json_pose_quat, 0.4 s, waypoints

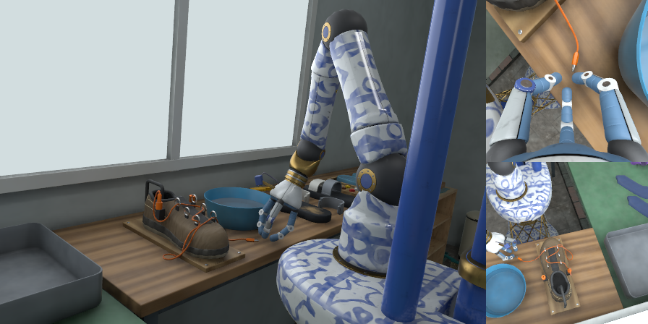R 377 -51 29, 13 42 -90, 40 -85 -34, 20, tips 0 -18 147, 16 9 146, -15 9 146. Base. Camera -271 763 431, 67 -72 -20, -71 -69 9
{"arm": {"position": [0.377, -0.051, 0.029], "rotation": [0.198, -0.956, -0.187, -0.108], "gripper": 0.020, "thumb": [0.000, -0.018, 0.147], "index": [0.016, 0.009, 0.146], "middle": [-0.015, 0.009, 0.146]}, "base": [0.000, 0.000, 0.000]}

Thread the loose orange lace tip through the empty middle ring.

{"arm": {"position": [0.400, -0.032, 0.029], "rotation": [0.164, -0.970, 0.164, -0.068], "gripper": 0.019, "index": [0.015, 0.009, 0.146], "middle": [-0.016, 0.008, 0.147]}}
